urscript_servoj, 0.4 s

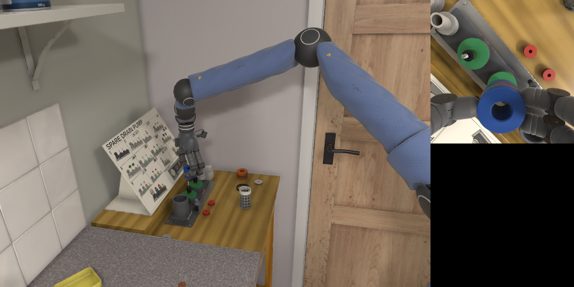R joints -26 127 -3 79 -61 38 -14, 656 -852 143, 0 0 -100, -37 93 0, 40, tips 0 -34 160, 15 28 160, -15 28 159. Torso joints 590. Base. Camera 701 365 795, -11 -91 -40, -99 14 -4
servoj([-0.4562, 2.2219, -0.0555, 1.3866, -1.0707, 0.6658, -0.2480])
rq_move(188)
set_thumb([0.000, -0.034, 0.160])
set_index([0.015, 0.028, 0.160])
set_middle([-0.015, 0.028, 0.159])
set_torso([0.590])
set_base([0.000, 0.000, 0.0000])

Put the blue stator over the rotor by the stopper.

servoj([-0.4842, 2.2161, -0.0351, 1.3811, -1.0507, 0.6544, -0.2316])
rq_move(212)
set_thumb([0.000, -0.029, 0.157])
set_index([0.015, 0.024, 0.158])
set_middle([-0.015, 0.023, 0.158])
set_base([0.000, 0.000, 0.0004])
